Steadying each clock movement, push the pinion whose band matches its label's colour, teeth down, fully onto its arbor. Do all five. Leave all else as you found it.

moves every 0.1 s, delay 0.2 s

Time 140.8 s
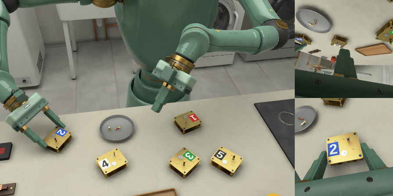C541 R433659391569564466456500410069e387590474 L504637397452573451571501430000e596609452

hold
R500500500
hold
hold
R500488503500499501500 L505496503500501500500
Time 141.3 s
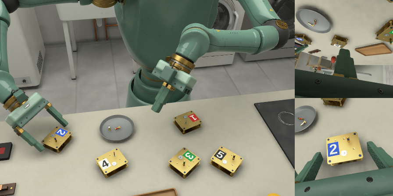C541 R433659391569564466456500410094e387590474 L504637397452573451571501430000e596609452

R502476504500497501460 L510493506500502499540
R509473505500490503460 L516495509501504499540
R516477506500482506460 L520499510501506499540
R523482506500479506474 L523503510501507499540
R528485507501479505500 L525504511501507498534
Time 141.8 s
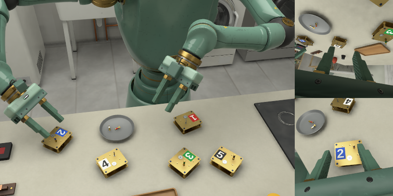C541 R437647394570569479474498403054e387588474 L512636401449574455566500425064e603608454

R532489508501479504500 L525505512501506498500
R536493508500478504500 L525506512501505499500
R538498507501478503500 L525507511501506499500
R538502507501479502500 L526508510501506499500
R537505507501479500500 L525510511501506499500
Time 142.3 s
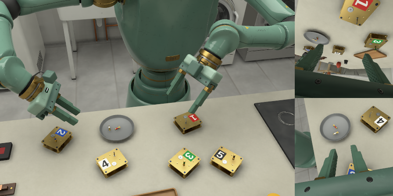C541 R454644397567574506511498401030e392593461 L525639406447575462558500419084e617610461

R535508508501478500500 L524510511501507499500
R532511508501478499500 L521511509501507499500
R527514506502480498500e523508471 L517511507501505499500
R521518505502485498500 L509507505501503499500
R515519504500490499500
